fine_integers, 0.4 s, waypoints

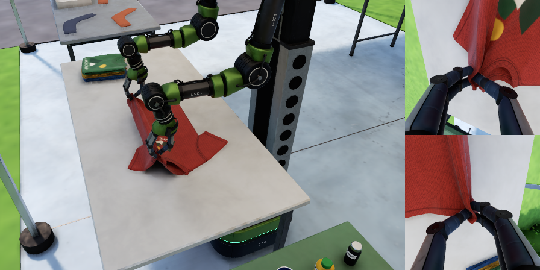R 498 -231 96, 36 0 -93, 93 -1 36, 0, tips 0 -9 144, 12 4 146, -12 4 146. L 505 191 99, 35 0 -94, -94 2 -35, 0, tips 0 8 145, 12 -7 146, -12 -7 146. Base. Camera 702 1105 912, -30 -72 -62, -92 38 0
49827,-23098,9647,20328,20121,3768,0,0,-913,14417,1152,363,14604,-1151,374,14571,50501,19081,9898,-20066,20420,-3659,0,0,802,14462,1151,-675,14599,-1152,-663,14568,0,0,0

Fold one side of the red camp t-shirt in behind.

49490,-23757,15535,19019,17999,5982,0,0,1874,12643,1151,-1961,13275,-1151,-1823,13261,51847,18323,15769,-18132,19277,-6107,0,0,-2066,12670,1152,1601,13334,-1152,1627,13361,-9,8,2
